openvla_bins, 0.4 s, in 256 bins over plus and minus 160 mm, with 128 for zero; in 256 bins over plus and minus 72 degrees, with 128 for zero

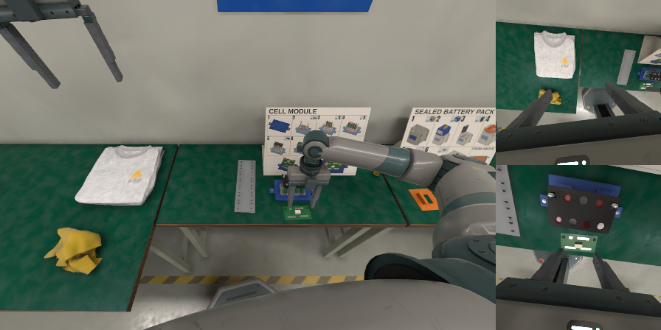R 199 146 721, 1 79 61, 100 0 -1, 72. L -379 -204 451, 0 61 79, 98 -17 13, 128. Base. Camera 1534, 0 -61 -79

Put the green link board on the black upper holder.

128 136 137 128 127 126 144 128 128 128 128 128 128 255 128 128 128
